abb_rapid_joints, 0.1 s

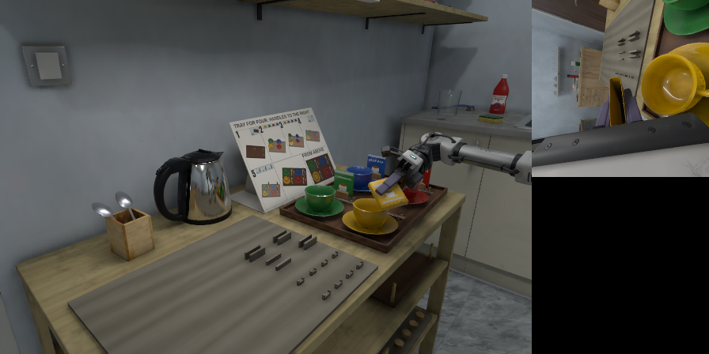R joints 80 69 -88 87 -44 88 -27, 679 -108 130, -8 91 -40, 50 -31 -81, 16. Torso joints 675. Base. Camera 114 521 461, 83 -45 -34, -48 -88 -1
MoveAbsJ [79.8,69.1,-88.4,87.4,-44.3,88.0,-26.7], vmax, fine, tool0;
g_MoveTo 16.2;
Set_torso [675.1];
Set_base [0.0,0.0,0.0];

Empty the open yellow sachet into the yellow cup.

MoveAbsJ [80.0,70.7,-91.0,87.0,-41.8,87.0,-16.0], vmax, fine, tool0;
g_MoveTo 14.3;
Set_base [0.1,-0.1,0.0];
